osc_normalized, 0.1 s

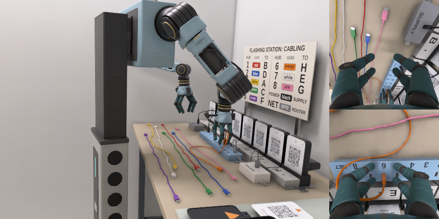R 392 -63 55, -1 2 -100, 22 98 2, 38, tips 19 -27 131, 19 27 131, -19 28 131, -19 -28 131. L 366 242 135, 5 -13 -99, 100 5 4, 39, tips 18 27 131, 19 -28 131, -19 -28 131, -19 28 131. Base. Camera -344 -1075 407, 40 90 -18, 92 -40 3

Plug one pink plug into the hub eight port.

[-0.003, -0.001, 0.055, 0.000, 0.000, 0.000, 0.31, 0.000, 0.000, 0.000, 0.000, 0.000, 0.000, 0.000, 0.000, 0.000, 0.000, 0.000, 0.000, 0.001, 0.131, -0.040, 0.083, 0.014, -0.057, 0.30, 0.000, 0.000, 0.000, 0.000, 0.000, 0.000, 0.000, 0.000, 0.000, 0.000, 0.000, 0.000, 0.000, 0.000, 0.000]
